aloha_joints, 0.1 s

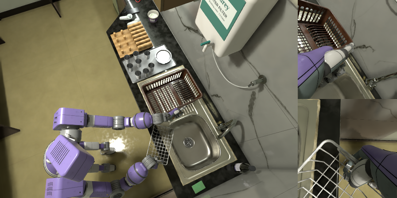R joints 66 13 -34 87 30 -107 139, 571 -67 891, 28 60 -75, -10 -76 -64, 0, tips 18 50 119, 22 63 124, 4 54 126, -12 60 121. L joints 75 -1 -3 62 164 53 -68, 798 183 1030, 83 -42 -36, -32 -89 32, 0, tips 68 -93 79, 22 -39 60, 5 -38 52, -12 -36 48. Torso joints 448. Base. Camera 537 -127 2293, 1 35 -94, 100 -9 -2
[1.301, -0.020, -0.048, 1.081, 2.858, 0.933, -1.192, 0.00, 0.068, -0.093, 0.079, 0.022, -0.039, 0.060, 0.005, -0.038, 0.052, -0.012, -0.036, 0.048, 1.152, 0.222, -0.588, 1.519, 0.516, -1.866, 2.423, 0.00, 0.018, 0.050, 0.119, 0.022, 0.063, 0.124, 0.004, 0.054, 0.126, -0.012, 0.060, 0.121, 0.448, 0.000, 0.000, 0.000]

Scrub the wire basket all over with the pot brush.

[1.302, -0.021, -0.049, 1.084, 2.858, 0.938, -1.194, 0.00, 0.064, -0.096, 0.080, 0.022, -0.043, 0.057, 0.005, -0.042, 0.053, -0.012, -0.038, 0.047, 1.156, 0.214, -0.578, 1.499, 0.535, -1.879, 2.426, 0.00, 0.020, 0.063, 0.112, 0.021, 0.047, 0.117, 0.005, 0.044, 0.121, -0.011, 0.057, 0.121, 0.448, 0.000, 0.000, 0.000]
